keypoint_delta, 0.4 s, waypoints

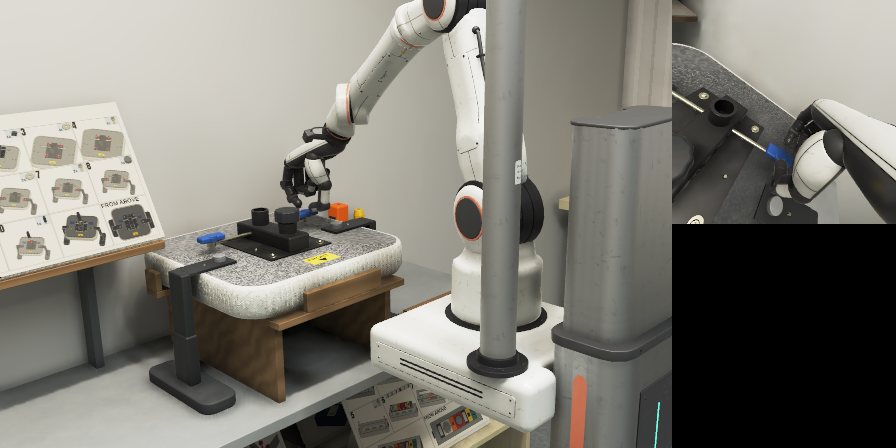R -82 458 1751, -2 100 3, -67 -4 74, 17, tips 24 40 155, 24 94 157, 9 62 105, -14 57 94, -31 56 84. Base. Camera 748, -1 27 96, 100 3 0

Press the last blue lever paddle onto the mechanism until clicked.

R517506484501499499501499499t500500500i500500500m500500500r500500500l500500500 B500500500
